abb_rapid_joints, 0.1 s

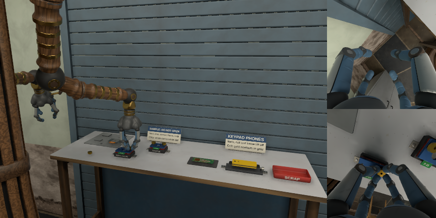R joints -87 27 98 80 -27 -78 84, 525 -56 52, -1 0 -100, 2 -100 -1, 17, tips 0 -18 179, 18 0 179, 0 18 179, -18 1 178. L joints -9 -33 32 118 2 -66 98, 349 534 169, 30 34 -89, 43 -88 -19, 80, tips 0 50 179, 50 0 179, 0 -49 179, -50 0 178. Torso joints 705. Base. Camera -328 -1056 571, 73 65 -23, 66 -75 0
T_ROB_R: MoveAbsJ [-87.5,27.2,98.0,79.9,-27.3,-77.6,84.0], vmax, fine, tool0;
T_ROB_R: g_MoveTo 17.1;
T_ROB_R: Set_thumb [0.0,-18.4,178.8];
T_ROB_R: Set_index [18.3,-0.4,179.0];
T_ROB_R: Set_middle [0.2,18.2,178.6];
T_ROB_R: Set_ring [-18.3,0.7,178.5];
T_ROB_L: MoveAbsJ [-9.2,-32.8,31.6,118.0,2.3,-66.1,98.3], vmax, fine, tool0;
T_ROB_L: g_MoveTo 79.9;
T_ROB_L: Set_thumb [0.0,50.1,178.7];
T_ROB_L: Set_index [50.1,-0.1,178.6];
T_ROB_L: Set_middle [-0.3,-49.4,178.5];
T_ROB_L: Set_ring [-49.9,0.0,178.5];
Set_torso [705.1];
Set_base [0.0,0.0,0.0];

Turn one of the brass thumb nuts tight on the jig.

T_ROB_R: MoveAbsJ [-85.5,33.3,103.8,80.1,-33.7,-74.5,104.4], vmax, fine, tool0;
T_ROB_R: g_MoveTo 2.2;
T_ROB_R: Set_thumb [0.0,-2.7,169.9];
T_ROB_R: Set_index [-3.9,-0.1,165.8];
T_ROB_R: Set_middle [-1.8,-3.6,165.6];
T_ROB_R: Set_ring [3.5,-1.2,165.1];
T_ROB_L: g_MoveTo 80.5;
T_ROB_L: Set_index [50.5,0.0,178.7];
T_ROB_L: Set_middle [-0.4,-49.8,178.6];
T_ROB_L: Set_ring [-49.4,0.0,178.7];
Set_base [-0.1,0.0,0.0];
